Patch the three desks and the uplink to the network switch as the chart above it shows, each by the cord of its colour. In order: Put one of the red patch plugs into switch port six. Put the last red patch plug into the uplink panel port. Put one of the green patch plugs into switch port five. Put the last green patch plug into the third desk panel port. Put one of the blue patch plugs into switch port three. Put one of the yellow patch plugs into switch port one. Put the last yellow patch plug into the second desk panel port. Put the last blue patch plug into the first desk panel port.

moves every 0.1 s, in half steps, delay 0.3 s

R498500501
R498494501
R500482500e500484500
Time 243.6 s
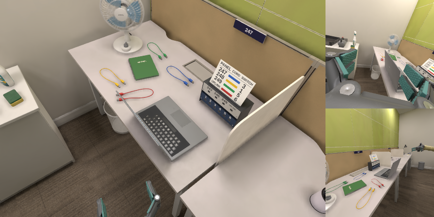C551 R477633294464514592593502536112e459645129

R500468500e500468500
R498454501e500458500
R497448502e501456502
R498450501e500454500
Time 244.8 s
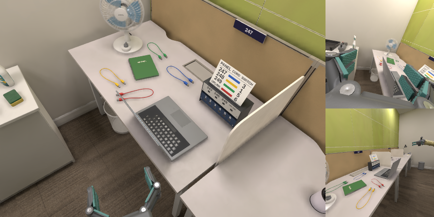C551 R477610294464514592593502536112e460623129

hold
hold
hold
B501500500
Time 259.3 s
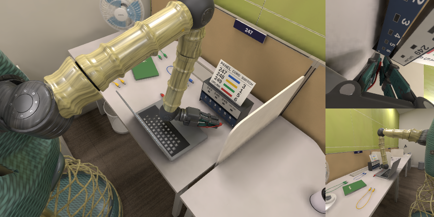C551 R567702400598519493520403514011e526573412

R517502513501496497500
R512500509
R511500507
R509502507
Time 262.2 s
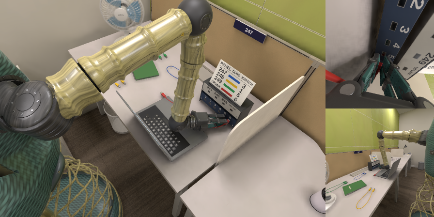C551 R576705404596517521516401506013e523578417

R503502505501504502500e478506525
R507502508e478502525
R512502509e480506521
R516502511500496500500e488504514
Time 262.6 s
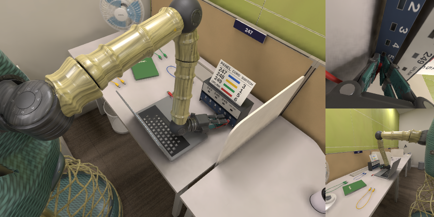C551 R576705404596516525515401506012e518581424

R519502512e496504505
R519502512
R515502510
hold
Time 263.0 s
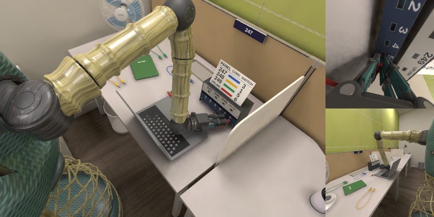C551 R577705405596516524515401506012e515582427

hold
R511502507
R508502505
R501502502499498503500
R497502499499500503500
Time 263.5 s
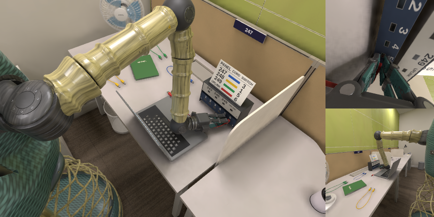C551 R577705405596516524515401506012e515582427

hold
R495502499
hold
hold
R500498500500500500500 B500500500
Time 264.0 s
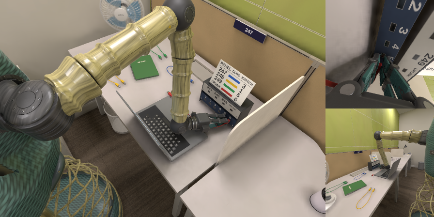C551 R577705405596516524515401506012e514582427

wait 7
R500500500500500500510
R500500500500500500508
hold
hold
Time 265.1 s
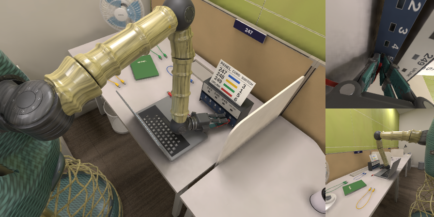C551 R577705405596515524514401506011e514582428

hold
hold
hold
hold
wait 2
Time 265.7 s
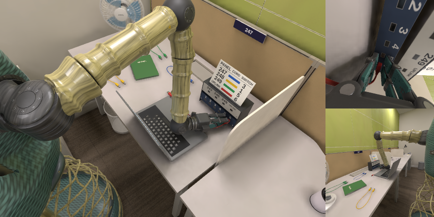C551 R577705405596516524515401506020e514582428

R482496497499502503500
R465492493
R448482494498502504500e486476508
R438472497496504505500e482460509
R429464514492510514500e471428506
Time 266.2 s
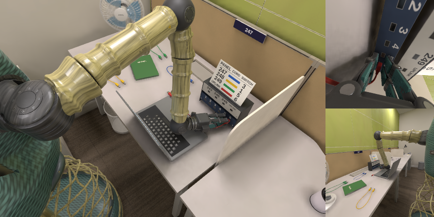C551 R576705404596516524515401506020e514581428

R422462533488516523500e458396504
R418464551485520534500e449370493
R421466563482522543518e444356480
R422472572483520554500e447352462
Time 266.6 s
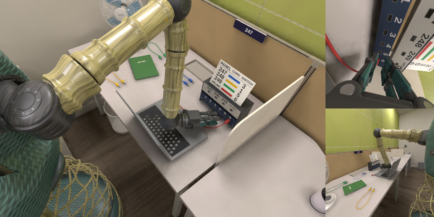C551 R563700405595523520522403509020e510572430

R421476579487516561500e453362449
R426482579492508565500e468380438
R429484577499500568500
R438488572507492570500
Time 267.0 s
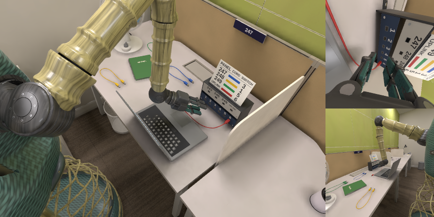C551 R546693417585552502551415514038e499543426

R446490565515488568500
R454492555522484564500e532464429
R463494548529480560500
R473498537531478552500
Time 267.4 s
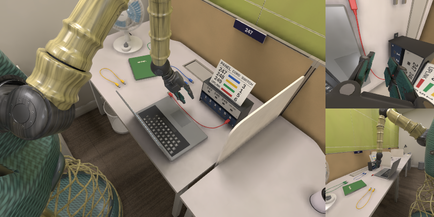C551 R531690433552585499584449515038e493522413

R480502526530478543500
R483502519530480535500
R489502516533482532500e609552377
R491504512535482528500e604566378
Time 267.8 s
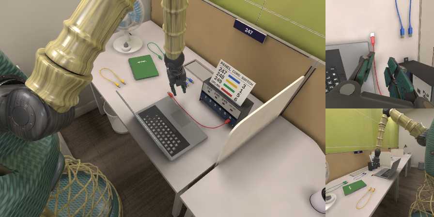C551 R523689443511597520596484522038e503518398

R493506509534482526500e595574385
R495508508535482523500e589586387
R497510507536484521500e581596389
R496514505537484520500e570602398
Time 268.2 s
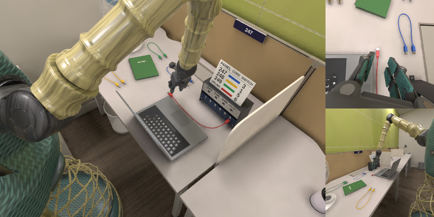C551 R520690446485590542594500534038e524528374

R495520508539484519500e562614409
R494530510541486518500e557628415
R495534508536488514500e545624431
R496538505527492510500
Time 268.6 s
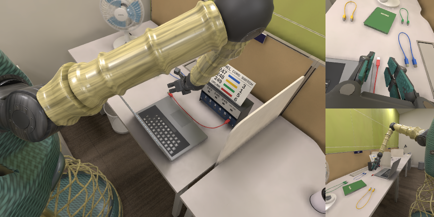C551 R519692448465572559589505546038e541546352

R498526504516496504500
R497512502
R495498503503500501500
hold
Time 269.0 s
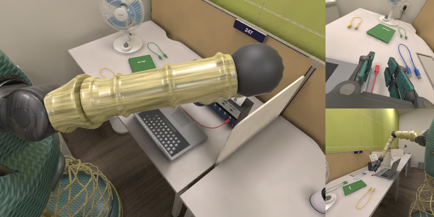C551 R518699450453551571584501555038e550571339

hold
hold
hold
hold
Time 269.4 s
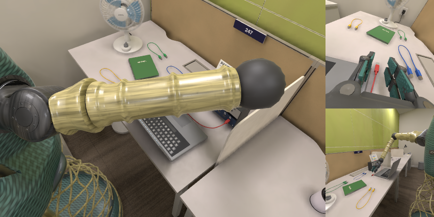C551 R518700450452548573583500555038e551575337

hold
hold
R505506504494500501500
R507510512488498503500
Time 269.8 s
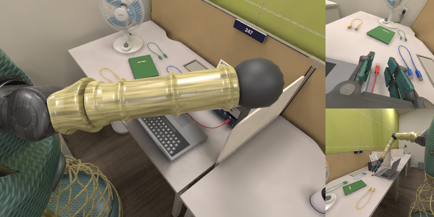C551 R517700450452549573583500555038e551575337

R504512523481496504500
R501512530477496504500
R498512532477496504500
R500512531477498504500
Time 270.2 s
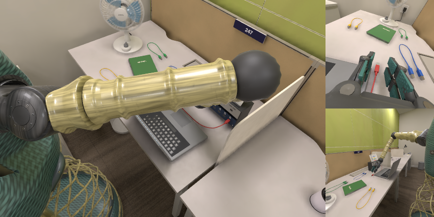C551 R519702452450552569583504556038e550570348

R499510526481498504500
R500508519485498502500
R502510508
R503510501498500501500
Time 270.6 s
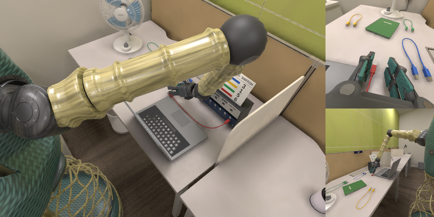C551 R519704458447560560581516556038e545564366

R505512497
R502508499
R497504502
R494504501
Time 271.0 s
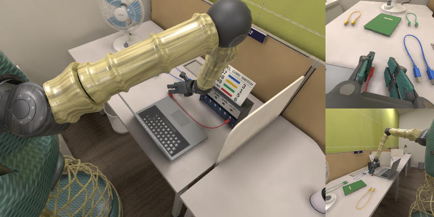C551 R519706460445563555580521556038e542562375

hold
hold
hold
hold
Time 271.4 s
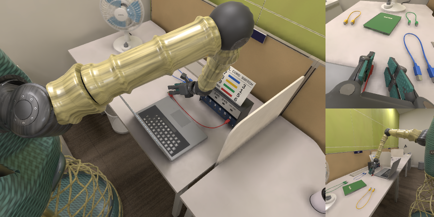C551 R520708460445563555580521556038e542563376

R503504501
R507504503
R512504509
R516504511
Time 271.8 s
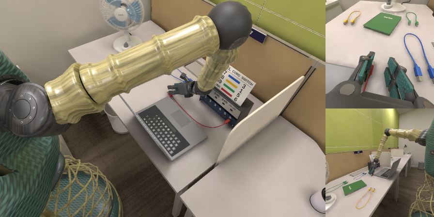C551 R519708461445563555580521556038e542564376

R515500510
R511494507
R503488501501500495500
R497482490505500492500
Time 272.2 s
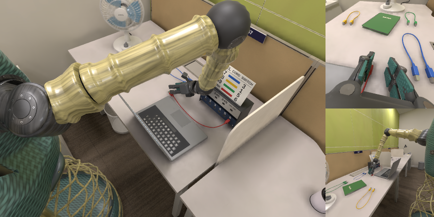C551 R521708462445562555580522556039e542564377

R492476475509500488500
R490474464514500480500e522488408
R488476461514498480500e523496398
R488480465513498483500e518502410
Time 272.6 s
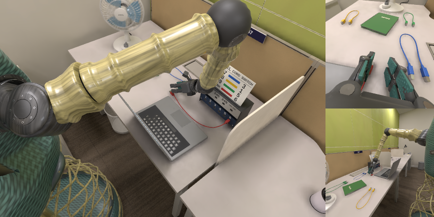C551 R523705461447563557581517556038e542561372

R491486482507500489500e509500448
Re503500482
hold
hold
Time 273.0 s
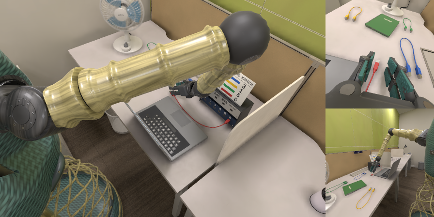C551 R521701454455564562582502557038e546561356

R500500500
hold
hold
hold
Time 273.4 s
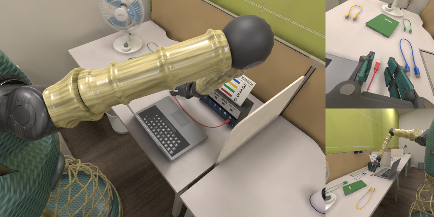C551 R520700453456565563582500557038e546561353

hold
R495510503500504500491
R492522507500508500482
R492528507500510500500
R492526507500510500500
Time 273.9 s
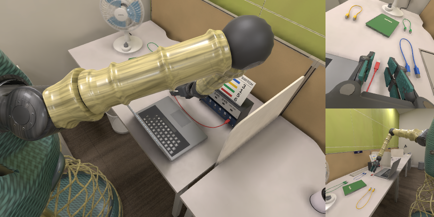C551 R520701454457565563583500556036e547562353

R493522504
R495514503
R496510505
R498510504
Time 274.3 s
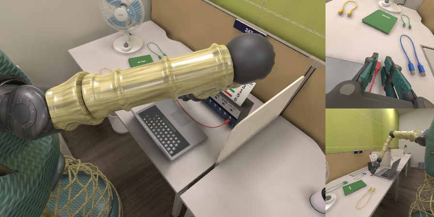C551 R519707455461565565586500551020e549569350

R498508501
R498506501
hold
R498504501500500500490
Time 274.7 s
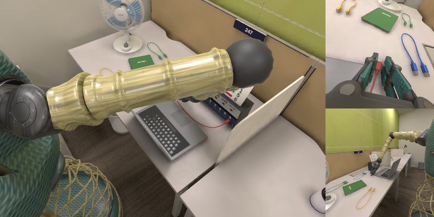C551 R518709456461565565586500551020e550573350

R498504501500500500490
R498504501502500499491
R498504501500500500493
R498504501500500500493
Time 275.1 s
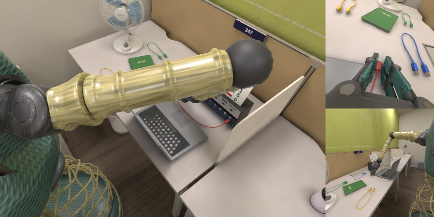C551 R518709456461564565586500551013e550573350

R498504501500500500493
hold
hold
R497474499496502505500
